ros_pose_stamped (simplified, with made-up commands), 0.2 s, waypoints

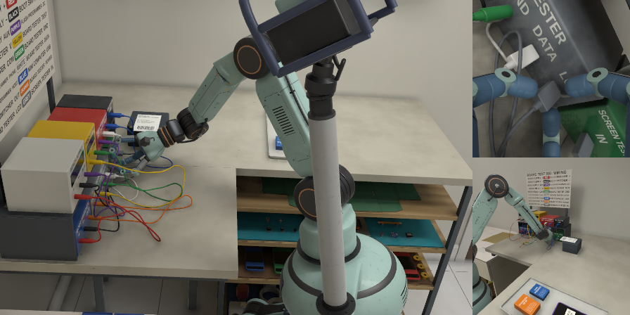R 560 -4 891, 73 52 -44, 67 -67 31, 29, tips 0 -22 132, 20 11 132, -20 11 133. Base. Camera -117 1117 1683, 24 -83 -51, -95 -31 6
pose: {position: {x: 0.5601, y: -0.0043, z: 0.8908}, orientation: {x: -0.751, y: -0.397, z: -0.522, w: 0.072}}
gripper: {position: 0.0292}
thumb: {thumb_x: 0.0000, thumb_y: -0.0224, thumb_z: 0.1322}
index: {index_x: 0.0200, index_y: 0.0109, index_z: 0.1323}
middle: {middle_x: -0.0196, middle_y: 0.0113, middle_z: 0.1325}
base: {forward: 0.0000, left: 0.0000, turn_left: 0.000}

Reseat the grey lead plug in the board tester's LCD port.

pose: {position: {x: 0.5655, y: -0.0020, z: 0.8888}, orientation: {x: -0.752, y: -0.397, z: -0.522, w: 0.072}}
gripper: {position: 0.0290}
thumb: {thumb_x: 0.0000, thumb_y: -0.0223, thumb_z: 0.1324}
middle: {middle_x: -0.0196, middle_y: 0.0112, middle_z: 0.1324}
